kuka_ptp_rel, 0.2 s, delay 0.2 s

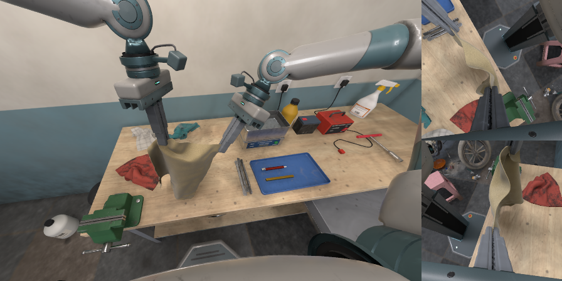R joints 118 46 -114 127 131 -53 -35, 412 -89 1223, -25 50 -83, 97 19 -18, 2. L joints 137 24 -118 119 -42 70 142, 410 81 1291, -19 0 -98, -91 36 18, 2. Torso joints 856. Base. Head -8 48. Camera 134 -12 1579, 66 -9 -75, -14 -99 0

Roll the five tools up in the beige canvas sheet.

R: PTP_REL {A1 3.80, A2 -4.25, A3 -0.47, A4 -0.29, A5 3.25, A6 -4.85, A7 4.16}
R: GRIP(0.0)
L: PTP_REL {A1 1.17, A2 -0.67, A3 -1.63, A4 1.39, A5 3.04, A6 -1.06, A7 6.28}
L: GRIP(1.0)
